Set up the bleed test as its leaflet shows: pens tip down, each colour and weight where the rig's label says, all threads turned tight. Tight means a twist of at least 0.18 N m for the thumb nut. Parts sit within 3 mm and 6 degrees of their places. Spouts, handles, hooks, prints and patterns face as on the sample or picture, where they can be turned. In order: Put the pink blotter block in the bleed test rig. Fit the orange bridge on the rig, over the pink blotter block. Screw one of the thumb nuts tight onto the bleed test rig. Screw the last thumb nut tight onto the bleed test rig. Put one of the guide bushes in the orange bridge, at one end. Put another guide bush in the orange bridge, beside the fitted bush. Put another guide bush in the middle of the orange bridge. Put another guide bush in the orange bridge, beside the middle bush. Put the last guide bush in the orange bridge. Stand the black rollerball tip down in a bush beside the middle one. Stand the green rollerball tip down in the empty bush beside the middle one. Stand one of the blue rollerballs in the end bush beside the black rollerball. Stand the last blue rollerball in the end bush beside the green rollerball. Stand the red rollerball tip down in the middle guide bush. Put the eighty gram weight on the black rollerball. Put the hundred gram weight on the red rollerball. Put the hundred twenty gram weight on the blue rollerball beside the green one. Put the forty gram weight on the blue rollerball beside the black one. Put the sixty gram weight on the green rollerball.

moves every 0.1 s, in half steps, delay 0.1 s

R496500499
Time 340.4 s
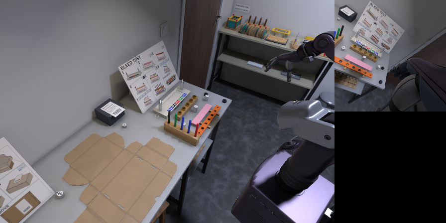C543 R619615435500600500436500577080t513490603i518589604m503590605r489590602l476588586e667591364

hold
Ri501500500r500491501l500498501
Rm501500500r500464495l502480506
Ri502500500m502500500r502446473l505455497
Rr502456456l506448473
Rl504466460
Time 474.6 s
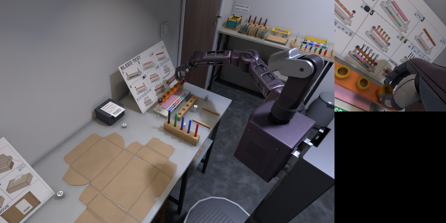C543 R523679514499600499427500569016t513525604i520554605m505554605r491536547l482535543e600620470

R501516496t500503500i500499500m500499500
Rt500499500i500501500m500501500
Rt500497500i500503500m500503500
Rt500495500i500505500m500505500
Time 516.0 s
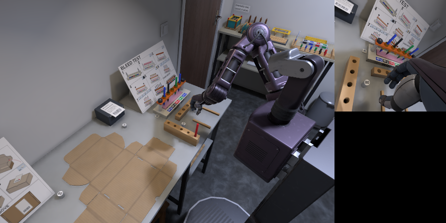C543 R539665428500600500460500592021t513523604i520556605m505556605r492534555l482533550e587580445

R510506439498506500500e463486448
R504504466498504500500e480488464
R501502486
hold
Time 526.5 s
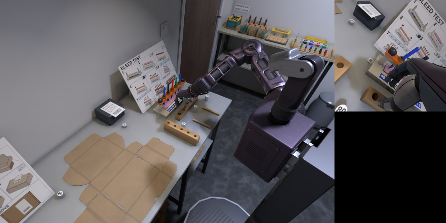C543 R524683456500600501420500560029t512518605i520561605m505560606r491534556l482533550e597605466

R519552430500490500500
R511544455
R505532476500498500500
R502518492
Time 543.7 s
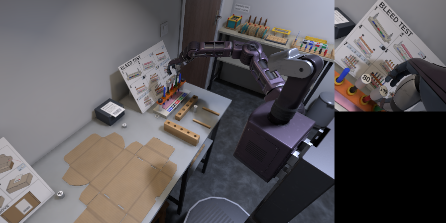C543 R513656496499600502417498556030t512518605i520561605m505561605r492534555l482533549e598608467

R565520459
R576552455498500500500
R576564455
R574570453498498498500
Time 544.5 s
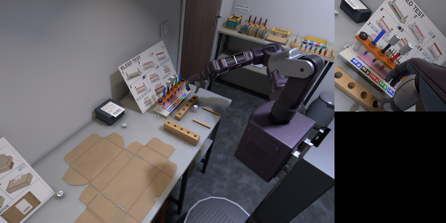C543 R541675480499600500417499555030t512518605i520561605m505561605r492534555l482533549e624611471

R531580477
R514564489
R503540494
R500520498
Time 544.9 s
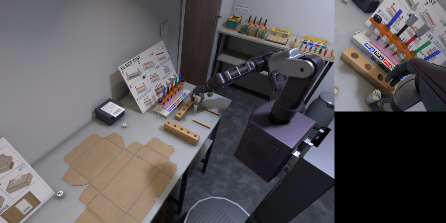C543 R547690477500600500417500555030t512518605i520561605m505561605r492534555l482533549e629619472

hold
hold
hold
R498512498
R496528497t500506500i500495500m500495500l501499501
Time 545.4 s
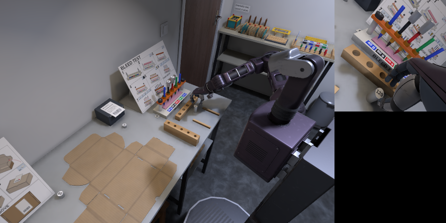C543 R547691477500600500417500555030t512518605i520561605m505561605r492534555l482533549e629621472

R496536497
R498534498t500506500i500495500m500495500
R500522498t500505500i500495500m500495500
Rt500500499i500495500m500495500
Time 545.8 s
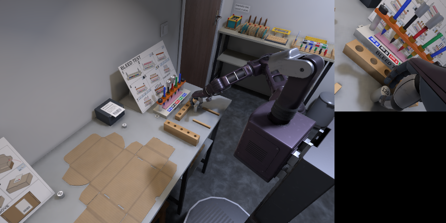C543 R547698477500600500417500555021t512523605i520556605m505556605r492534555l482533550e627625473

Rt500499500i500495500m500495500
Rt500504499i500499499m500499499
Rt501510498i499498499m500499499r500500499l500500499
Rt501516496i499497499m500498498r500500497l500500498
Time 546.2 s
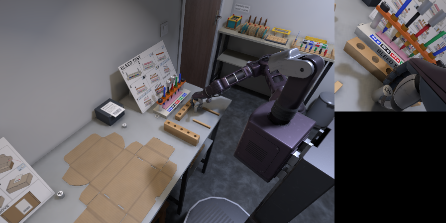C543 R547699477500600500417500555018t512522605i520552606m505552606r492534555l482533550e627626473

Ri499495499m500495498
Ri499494498l501500498
Rt501511497i499493498m500493498r500500498l501500498
Rr500500498
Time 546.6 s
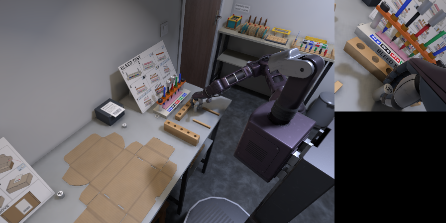C543 R547699477500600500417500555015t513526604i520554606m505554605r492534553l482533548e627626473

Rr500500498l500500498
R498492498
R498482498m500494497r500500498l500500498
R495462505e498470498
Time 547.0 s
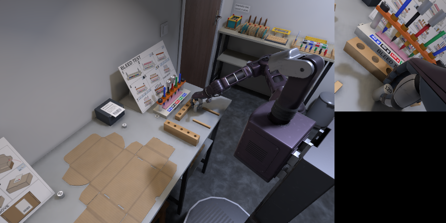C543 R547698477500600500417500555015t513525604i520553605m505554606r492534551l483533546e627625473

R486440518500504500500e497454495
R475424534500508500500r500501498l500501499e485454495
R466420550500510498500
R460420562500512498500
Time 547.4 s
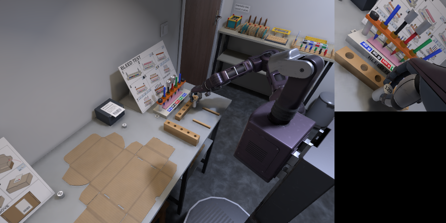C543 R544688481500600500418500558015t513525604i520553605m505554605r492534549l482533544e626618472

R457420565500514500500
R457420563502514500500
R457420563502514500500r499501499l500501499
R459420563502512500500
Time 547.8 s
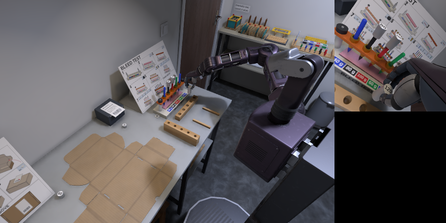C543 R536672494500600499424501565015t513525604i520553605m505554605r492535548l482534544e619611471

R459422563502512500500
R460426562502512500500
R463430556502512500500
R471442545502510500500
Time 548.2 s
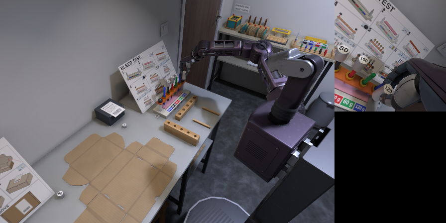C543 R528657507500600500429501571015t513525604i520553605m505553605r491535547l482535543e608607469

R480460529502508500500
R489478516
hold
hold
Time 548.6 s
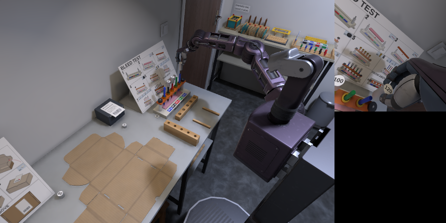C543 R523649514500600500433500575015t513525604i520553605m505553605r491535547l482535543e599606467

R501498496
hold
hold
R501506496
R501516496500500502500
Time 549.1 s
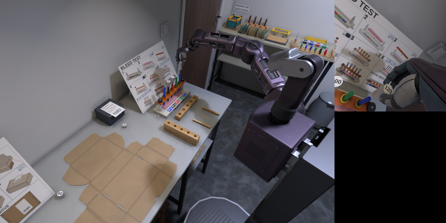C543 R523648515500600500433500575015t513525604i520553605m505553605r491535547l482535543e599606467

R503528496499500504500
R503536496501500504500
R503530496
R501520494
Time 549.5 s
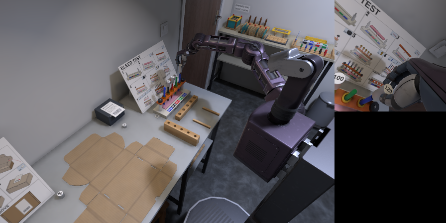C543 R523654515498600500433499575015t513525604i520553605m505553605r491535547l482535543e601609468

R499512496
R499510496
hold
R501500496
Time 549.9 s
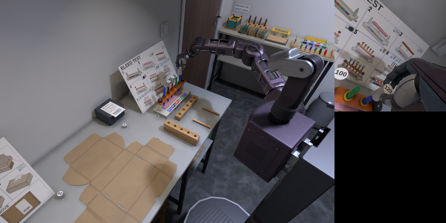C543 R523658515498600501433498575015t513525604i520553605m505553605r491535547l482535543e601610469

hold
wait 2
R500500498
R500504498e500496498
R501506496
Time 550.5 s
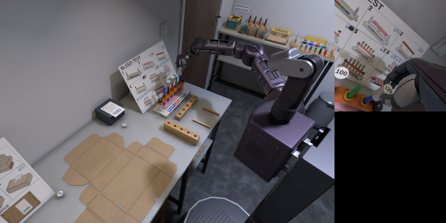C543 R523658515498600501433498575015t513525604i520553605m505553605r491535547l482535543e601610469

R499504496
R499504496
R499506496t500509498i499496499m500496499r500501500
Rt500503499i500498499m500499499r500501500
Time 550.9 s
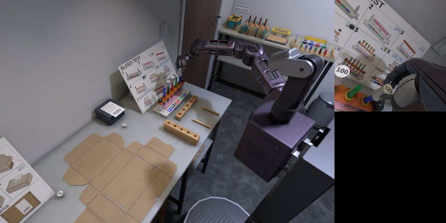C543 R523660515498600501433498575015t513525604i520553605m505553605r491535547l482535543e601610469

Rt500499500i500501500m500501500r500499500
Rt500497500i500503500m500503500r500499500
Rt500495500i500505500m500505500
Rt500493500i500507500m500507500r500499503l500500502
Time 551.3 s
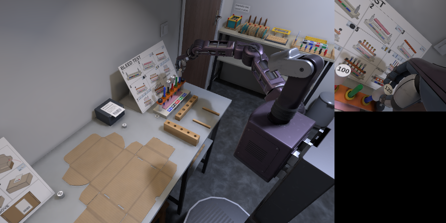C543 R523660514498600501433498575019t513523605i520554605m505555605r491535547l482535543e601610469

Rt500495500i500505500m500504500l500499503
Rt500498500r500499506l500499505
hold
hold
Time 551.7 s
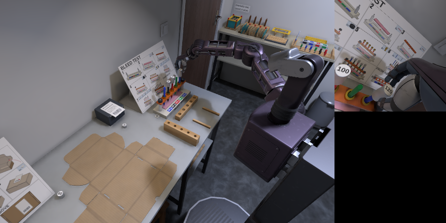C543 R523660514498600501433498575030t512518605i520561605m505561605r492534551l482534546e601610469

R501486496500502500500r500500502l500500501
R501474496500504500500r500500502l500500501
R499466496500514500500
R499466496500526500500l501500501
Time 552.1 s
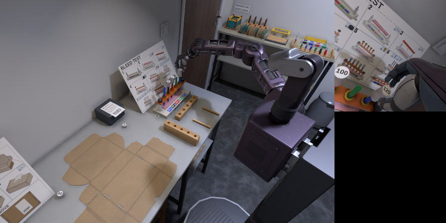C543 R524658514498600500434498575030t512518605i520561605m505561605r492534554l481533548e601609468

R498470498500534498500
R500474498500538498500
R499476496500538498500l500499501
R501476496500538498500
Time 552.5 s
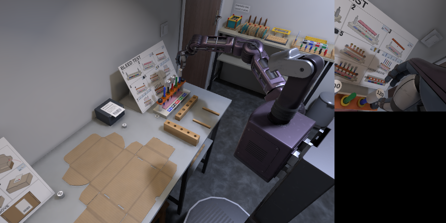C543 R523652514499600501452499588030t512518605i520561605m505561605r492534555l482533549e598605466

R499478496498538498500
R498478498498536500500
R498480498500532500500
R500484498500526498500
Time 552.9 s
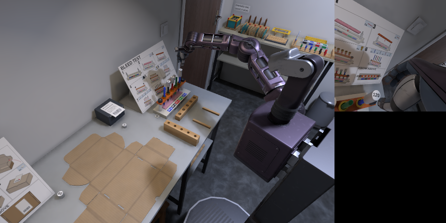C543 R523648514499600500476500597030t512518605i520561605m505561605r492534555l482532550e591602463

R501490496
R499496496500506500500
hold
R500500498500500500500
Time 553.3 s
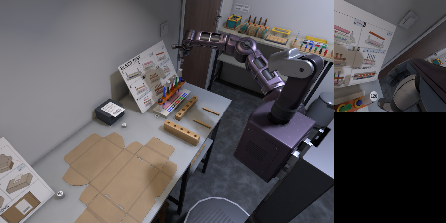C543 R523646514500600500488500599030t512518605i520561605m505561605r492534555l482532550e588601461

hold
R499498496
B500503502
B500510510
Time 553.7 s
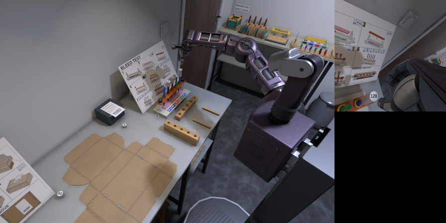C543 R523646514500600500489500599030t512518605i520561605m505561605r492534555l482532550e588601461

B499522521
B498534532
B498546541
B497555550
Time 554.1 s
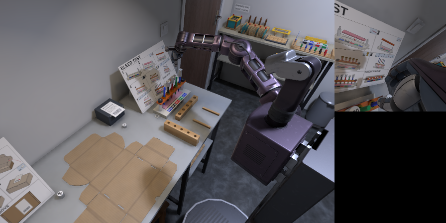C543 R510646506500600499483501599030t512518605i520561605m505561605r492534555l482532550e577601455

B497561557
B496565562
B495569565
B495570565
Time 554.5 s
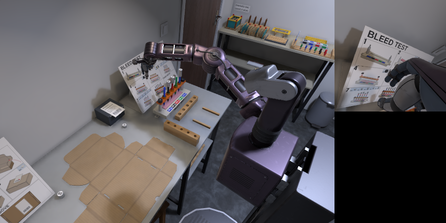C543 R470646472500600500468500595030t512518605i520561605m505561605r492534555l482532550e545601433

B495568563
B496564559
B496558554
B497548546
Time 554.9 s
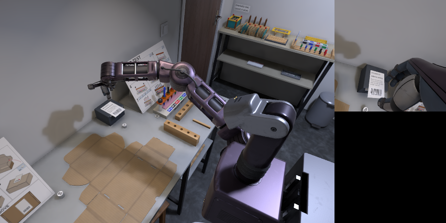C543 R432646426500600500452500587030t512518605i520561605m505561605r492534555l482532550e512601402

R506500503 B498539537
B499529527
B500517516
hold
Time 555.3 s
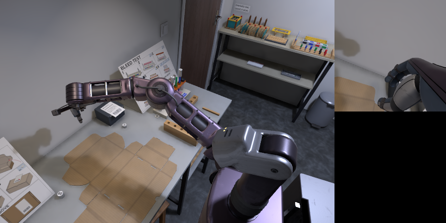C543 R413646395500600500442500582030t512518605i520561605m505561605r492534555l482532550e496601380

hold
hold
hold
hold
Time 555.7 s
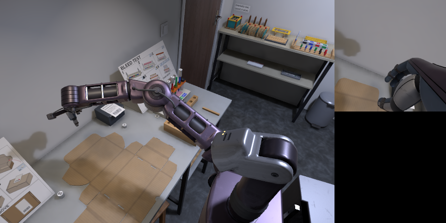C543 R412646393500600500441500581030t512518605i520561605m505561605r492534555l482532550e494601378

hold
hold
hold
R509506504500502500500
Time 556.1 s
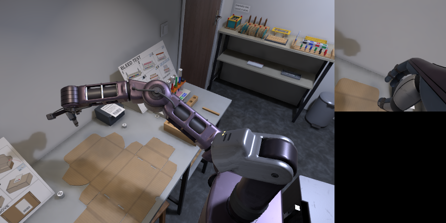C543 R411646392500600500441500581030t512518605i520561605m505561605r492534555l482532550e494601378

R519516510500506500500
R537532521500512500500
R553546533500516500500
R567560543500520500500
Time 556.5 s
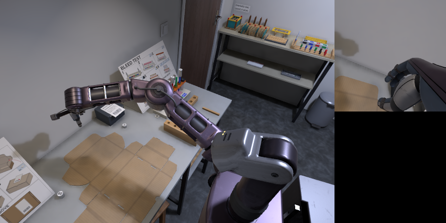C543 R415649395500600500445500583030t512518605i520561605m505561605r492534555l482532550e496601381

R570566548500522500500
R569570552500524500500
R565570555500524500500
R559570562500524498500
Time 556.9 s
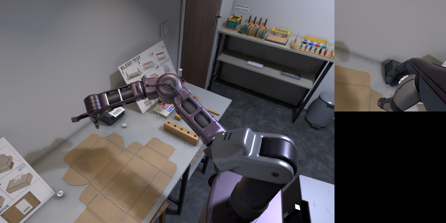C543 R428663405500600499458500591030t512518605i520561605m505561605r492534555l482532550e505604391

R552570567500524498500
R543570571502524500500
R539572575502524500500e512556525
R532570579500524500500
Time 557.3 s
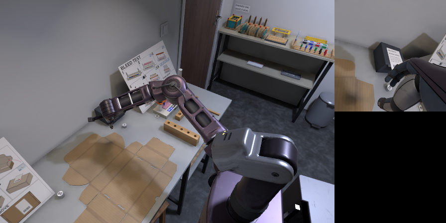C543 R439677419500600500474500596030t512518605i520561605m505561605r492534555l482532550e510611398

R527568581500524500500e499570514
R522562576502522500500
R521558569502520500500
R515540548502514500500
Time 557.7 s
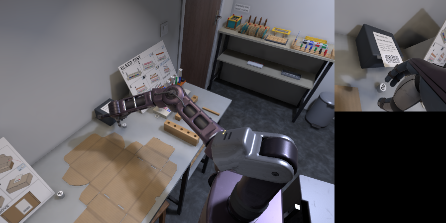C543 R444692435500600499490501599030t512518605i520561605m505561605r492534555l482532550e510624400

R509524528502510500500
R504510511
hold
hold
